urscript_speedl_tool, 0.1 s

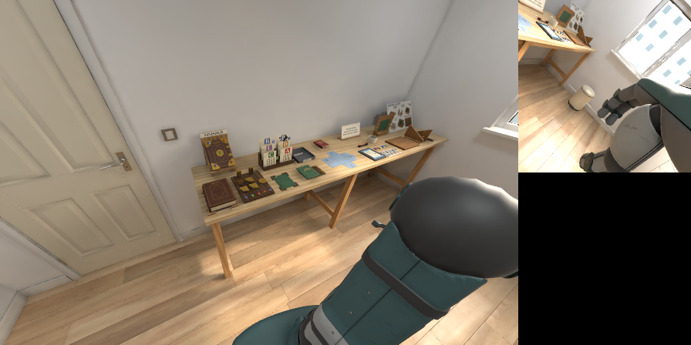R 535 563 372, 28 94 20, 77 -34 54, 52, tips 15 13 124, 23 80 125, 6 80 125. Base. Head -13 37. Camera 796, 0 60 80, 100 0 0

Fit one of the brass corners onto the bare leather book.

speedl(in_tool([0.000, 0.000, 0.000, 0.00, 0.00, 0.00]), a=5)
rq_move(116)
set_thumb([0.000, 0.000, 0.000])
set_index([0.000, 0.000, 0.000])
set_middle([0.000, 0.000, 0.000])
set_base([0.050, 0.001, 0.45])
set_head([0.00, 0.00])
